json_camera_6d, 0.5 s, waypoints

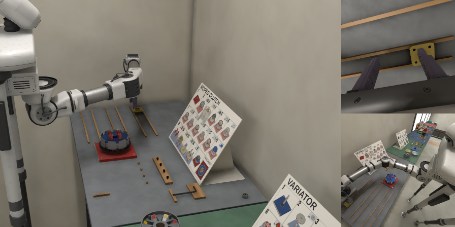R -192 -55 2181, -3 92 39, -29 -38 88, 70. Base. Camera 903, 3 -92 -40
{"arm": {"position": [-0.192, -0.055, 2.181], "rotation": [-0.957, 0.088, -0.277, -0.289, -0.377, 0.880], "gripper": 0.070}, "base": [0.000, 0.000, 0.000]}

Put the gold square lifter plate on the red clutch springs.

{"arm": {"position": [-0.175, -0.046, 2.251], "rotation": [-0.956, 0.098, -0.277, -0.293, -0.380, 0.877], "gripper": 0.070}, "base": [0.000, 0.000, 0.000]}
